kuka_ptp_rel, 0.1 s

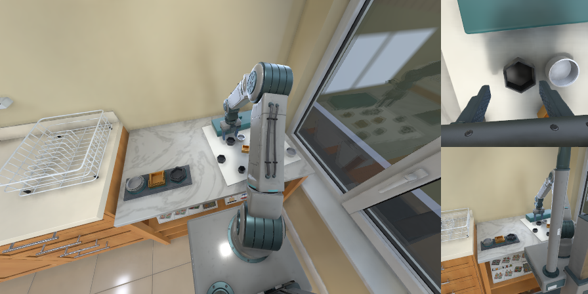R joints 21 42 16 99 -16 42 -2, 585 -91 78, 0 -1 -100, 9 -100 1, 70. Torso joints 549. Base. Head -15 51. Camera -2 129 736, 61 -17 -77, -26 -96 0

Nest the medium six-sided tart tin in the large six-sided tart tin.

PTP_REL {A1 0.19, A2 0.23, A3 -0.05, A4 -0.12, A5 -0.02, A6 -0.14, A7 -0.23}
